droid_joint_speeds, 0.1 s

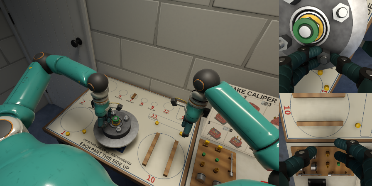R joints 115 88 -57 117 114 -105 59, 420 -265 212, -1 0 -100, 100 3 -1, 28, tips 0 -23 145, 12 22 147, -12 22 146. L joints 119 56 -66 129 -74 94 -63, 352 71 131, 0 0 -100, -96 -29 0, 13, tips 0 15 145, 12 -14 146, -12 -17 147. Torso joints 373. Base. Camera 21 -227 710, 68 28 -67, 42 -91 5

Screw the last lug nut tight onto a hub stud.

[0.00, 0.00, 0.00, 0.00, 0.00, 0.00, 0.00, 0.78, 0.000, 0.000, 0.000, 0.000, 0.000, 0.000, 0.000, 0.000, 0.000, -0.01, 0.01, 0.03, 0.02, 0.01, 0.02, -0.25, 1.00, 0.000, 0.046, 0.015, 0.000, -0.020, 0.005, 0.000, -0.040, 0.015, 0.001, 0.000, 0.000, 0.00]
